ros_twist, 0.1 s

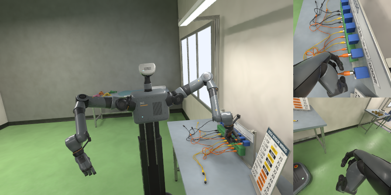R 424 -450 193, -38 17 -91, 89 34 -31, 12, tips 18 26 107, 26 66 109, 6 44 75, -13 40 67. L 364 572 183, 52 38 -77, 80 10 59, 8, tips 18 -29 108, 25 -63 109, 6 -44 75, -13 -40 67. Base. Camera 1475 -226 849, -97 14 -22, 16 98 -9

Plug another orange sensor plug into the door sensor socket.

right_twist: {linear: {x: 0.000, y: 0.000, z: 0.000}, angular: {x: 0.00, y: 0.00, z: 0.00}}
right_gripper: {position: 0.013}
right_thumb: {thumb_x: 0.000, thumb_y: 0.000, thumb_z: 0.000}
right_index: {index_x: 0.000, index_y: 0.000, index_z: 0.000}
right_middle: {middle_x: 0.000, middle_y: 0.000, middle_z: 0.000}
right_ring: {ring_x: 0.000, ring_y: 0.000, ring_z: 0.000}
left_twist: {linear: {x: 0.013, y: 0.021, z: -0.041}, angular: {x: 0.00, y: 0.00, z: 0.00}}
left_gripper: {position: 0.008}
left_thumb: {thumb_x: 0.000, thumb_y: 0.000, thumb_z: 0.000}
left_index: {index_x: 0.000, index_y: 0.000, index_z: 0.000}
left_middle: {middle_x: 0.000, middle_y: 0.000, middle_z: 0.000}
left_ring: {ring_x: 0.000, ring_y: 0.000, ring_z: 0.000}
cmd_vel: {linear: {x: 0.000, y: 0.000}, angular: {z: 0.00}}
